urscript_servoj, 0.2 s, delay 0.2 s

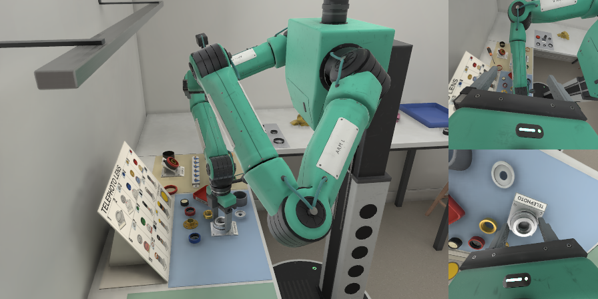R joints 73 -2 -120 90 -110 61 -108, 407 101 35, 0 0 -100, -49 87 0, 65. L joints 46 45 -23 128 -72 82 -22, 431 124 493, -5 -82 -57, -100 5 1, 110. Torso joints 817. Base. Camera 482 1045 776, -8 -89 -44, -100 10 -1
servoj([1.2716, -0.0301, -2.1027, 1.5703, -1.9183, 1.0692, -1.8820]) # right
rq_move(105) # right
servoj([0.8004, 0.7883, -0.4050, 2.2381, -1.2594, 1.4284, -0.3862]) # left
rq_move(0) # left
set_torso([0.817])
set_base([0.000, 0.000, 0.0000])

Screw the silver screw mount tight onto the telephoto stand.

servoj([1.2776, -0.0339, -2.1078, 1.5690, -1.9090, 1.0642, -1.9483]) # right
rq_move(149) # right
set_base([0.000, 0.000, -0.0001])
